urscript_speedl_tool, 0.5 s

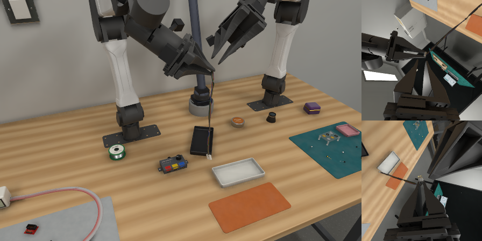R 65 230 529, 81 57 -13, 58 -82 0, 9. L 86 211 556, -44 38 -82, 78 61 -14, 18. Camera 552, 0 58 82, 100 0 0

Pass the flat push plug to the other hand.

speedl(in_tool([0.000, 0.000, 0.000, 0.00, 0.00, 0.00]), a=5) # right
rq_move(255) # right
speedl(in_tool([0.004, 0.002, 0.011, 0.00, 0.00, 0.00]), a=5) # left
rq_move(194) # left
